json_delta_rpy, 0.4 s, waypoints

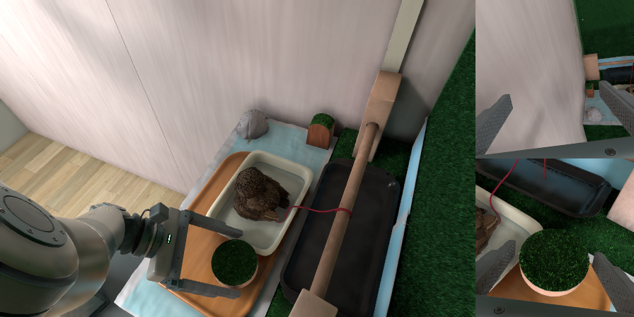R 282 -635 929, 51 -60 -61, -76 -65 0, 114. L 502 72 1459, 54 -78 -32, -84 -53 -13, 128. Camera 167 -841 1528, 41 50 -77, 68 -73 -11

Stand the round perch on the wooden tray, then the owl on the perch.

{"right": {"position": {"x": -8.9, "y": 12.3, "z": 23.2}, "rotation": {"roll": 0.1, "pitch": 0.1, "yaw": 0.8}, "grip": 1.00}, "left": {"position": {"x": -0.2, "y": 0.0, "z": 0.1}, "rotation": {"roll": -0.1, "pitch": 0.0, "yaw": 0.0}}}
